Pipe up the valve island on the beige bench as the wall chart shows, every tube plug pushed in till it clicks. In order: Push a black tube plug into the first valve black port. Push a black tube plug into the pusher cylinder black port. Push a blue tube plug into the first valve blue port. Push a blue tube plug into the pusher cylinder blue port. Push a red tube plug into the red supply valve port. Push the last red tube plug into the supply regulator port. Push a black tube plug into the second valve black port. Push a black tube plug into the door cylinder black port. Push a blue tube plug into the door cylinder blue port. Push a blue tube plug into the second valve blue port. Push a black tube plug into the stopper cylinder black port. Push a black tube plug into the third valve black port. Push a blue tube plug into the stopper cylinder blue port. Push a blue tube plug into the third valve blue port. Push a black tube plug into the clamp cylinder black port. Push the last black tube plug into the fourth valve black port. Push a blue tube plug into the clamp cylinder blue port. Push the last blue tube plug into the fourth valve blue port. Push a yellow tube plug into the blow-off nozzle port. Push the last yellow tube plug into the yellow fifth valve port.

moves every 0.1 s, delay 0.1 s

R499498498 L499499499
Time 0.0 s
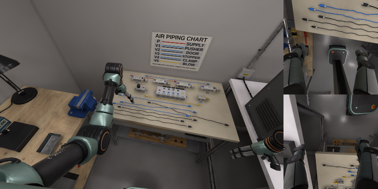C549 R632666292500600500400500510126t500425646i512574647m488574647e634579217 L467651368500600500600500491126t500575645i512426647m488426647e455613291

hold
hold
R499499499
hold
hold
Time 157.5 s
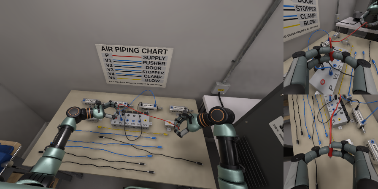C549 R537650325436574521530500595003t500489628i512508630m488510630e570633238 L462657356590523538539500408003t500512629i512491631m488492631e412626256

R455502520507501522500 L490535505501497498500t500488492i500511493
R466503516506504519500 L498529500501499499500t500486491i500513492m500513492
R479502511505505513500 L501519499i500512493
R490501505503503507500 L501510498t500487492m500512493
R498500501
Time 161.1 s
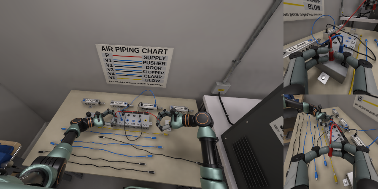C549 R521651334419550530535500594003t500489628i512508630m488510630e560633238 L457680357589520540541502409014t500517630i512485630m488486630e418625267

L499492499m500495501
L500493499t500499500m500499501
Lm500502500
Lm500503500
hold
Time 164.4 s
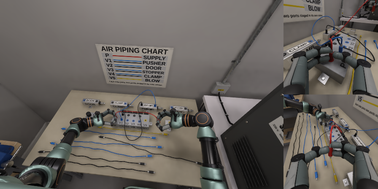C549 R521651334419550530535500594003t500489628i512508630m488510630e560633238 L457679357589519540541502409004t500513630i512492631m488490631e418625268

L502508499t500487492i500510494m500512493
L502508499
L502507499
Lt500486491i500511493m500513493
L502507499
Lt500485490
Lm500513492
L501503499t500489493i500507495m500509495
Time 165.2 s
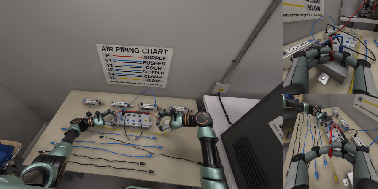C549 R521651334419550530535500594003t500489628i512508630m488510630e561633239 L457679358589519540541502409004t500513630i512492631m488491631e419625270

L500500499t500497497i500498498m500500498
Lt500503500i500492500m500494500
Lt500504500i500491500m500493500
Lt500505501i500492501m500493501
L501498498i500497500m500494500
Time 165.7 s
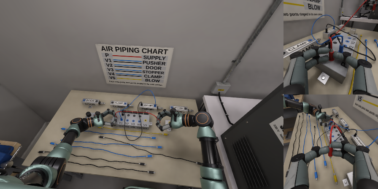C549 R521651334419550530535500594003t500489628i512508630m488510630e560633237 L457679357589520540541501409012t500516629i512486630m488486630e418625267

L501495499t500501500
L500493499m500497500
Lm500500501
L500498499m500502500
hold
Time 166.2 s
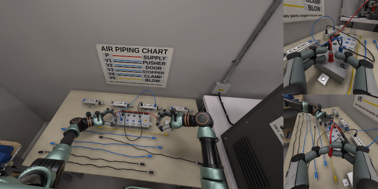C549 R521651333419550530535500594003t500489628i512508630m488510630e561633237 L457678357589520540541501409017t500517629i512484630m488483631e417626266

Lm500502500
Lt500496500i500504500m500504500
Lt500495500i500505500m500505500
Lm500505500
Lt500496500i500505500m500505500
Lt500502500i500505500m500505500
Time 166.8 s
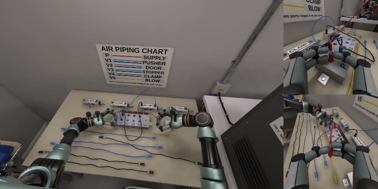C549 R521651333419550530535500594003t500489628i512508630m488510630e561633237 L457678357589520540541501409007t500513630i512489630m488489631e417626266

Li500505500m500505500
Li500505500m500500499
Li500505500m500499499
Li500505500
Lt500496499i500502499m500503500
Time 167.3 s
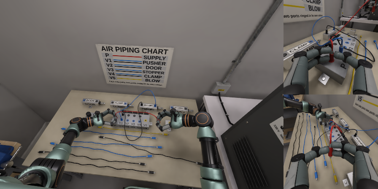C549 R521651333419550530535500594003t500489628i512508630m488510630e561633237 L457678357589520540541501409006t500516630i512495631m488490630e417625266

Lt500495498m500504499
Li500501498
Lt500495498i500503498m500504499
Lm500504498
Lt500494497m500505498
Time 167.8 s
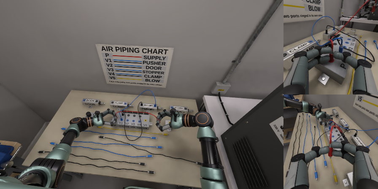C549 R521651333419550530535500594003t500489628i512508630m488510630e561633237 L457678357589520540541502409004t500514630i512494631m488491631e417625266

Li500504498
Li500505497m500506497
L501500499t500493496
L501501499
L501502499
Lt500491495i500507496m500507496
Lm500508496
hold
Lt500490494i500508495
L500503499m500509495
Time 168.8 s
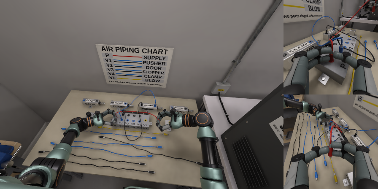C549 R521651334419550530535500594003t500489628i512508630m488510630e561633238 L457678357589520540541502409004t500514630i512494631m488491631e418625267

L499504499t500489494
L499506499
L500508499t500488493i500509495m500510495
L501509499
L502509499t500487492i500510494m500511494
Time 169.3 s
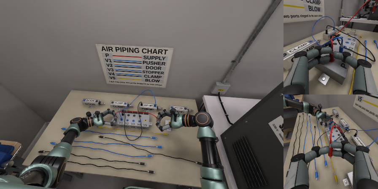C549 R521651334419550530535500594003t500489628i512508630m488510630e560633239 L457679358590519540541502409004t500514630i512494631m488491631e418625269

hold
Lt500486491i500511493
hold
Lt500485490m500512493
hold
Lt500490493i500506495m500507495
Lt500499498i500495499m500498499
Lt500505500i500488500m500491500
Lt500506501i500487501m500490501
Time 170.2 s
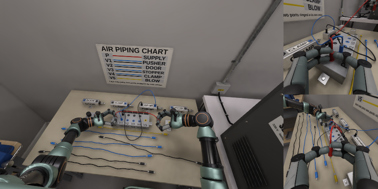C549 R521651334419550530535500594003t500489628i512508630m488510630e560633238 L457680358589520540541502409007t500514628i512491629m488489629e418625269

Lt500507502i500487502m500489501
Lt500503501i500495501m500489503
Lt500501500i500499500m500490503
L498502499m500491503
L490497495i500501500
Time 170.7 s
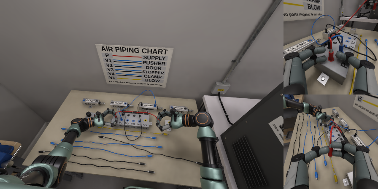C549 R520651334419550530535500594003t500489628i512508630m488510630e560633238 L457680358589520540541502409022t500520630i512480631m488482629e418625269

L481489491m500493503
L479471491i500501500m500497502
L482455492500501501500m500503500
L490446496499504505500m500505499
L498443503497507508500m500506499
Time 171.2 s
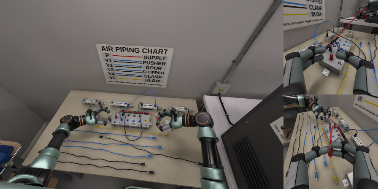C549 R521651333419550530535500594003t500489628i512508630m488510630e561633238 L449663354589524538538502408023t500520630i512481631m488478632e406624257

L503460510495511512500
L504479515494514516500m500502499
L503494514495512515500
L503499510496509512500
L502501503498505506500
